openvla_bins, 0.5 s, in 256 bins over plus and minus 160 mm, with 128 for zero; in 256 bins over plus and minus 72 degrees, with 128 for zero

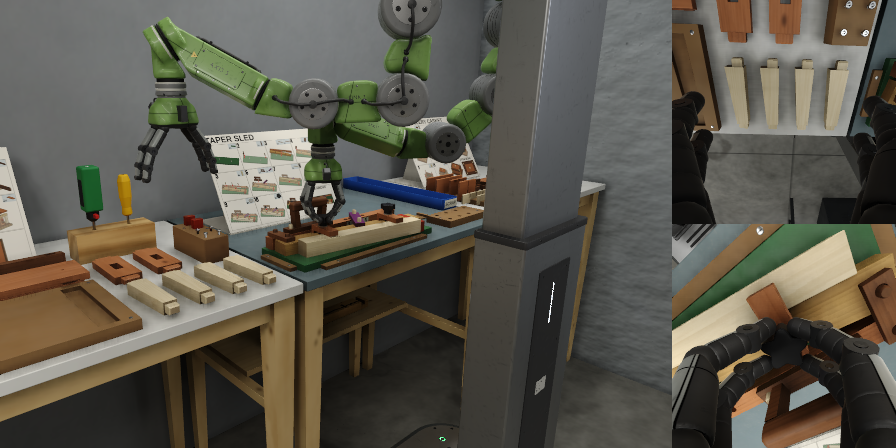R -33 -20 1313, -1 96 27, -99 4 -16, 8, tips 19 -14 146, 18 11 146, -18 21 147, -18 -18 146. L -330 -110 1080, -1 96 27, 73 -18 66, 126, tips 18 74 147, 18 -74 147, -18 -74 147, -18 74 147. Base. Camera 436, 1 -96 -27

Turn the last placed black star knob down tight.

128 114 124 128 125 127 122 128 109 129 128 156 127 128 147 128 128 108 129 128 128 128 128 128 128 255 128 128 128 128 128 128 128 128 128 128 128 128 128 128 128
